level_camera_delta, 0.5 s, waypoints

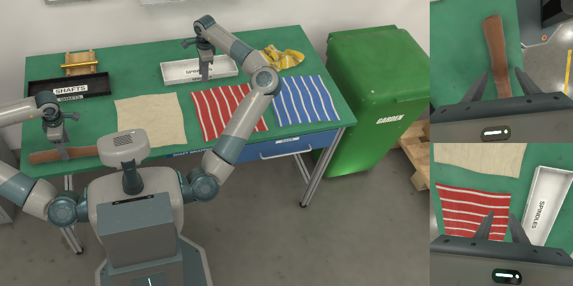R 7 1205 1279, 0 100 0, -24 0 97, 43. L -524 1283 924, 0 100 1, 18 1 -98, 76. Base. Camera 2195, 4 80 60, 100 -5 0

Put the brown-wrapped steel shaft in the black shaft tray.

R500500500 L500538500500497500500
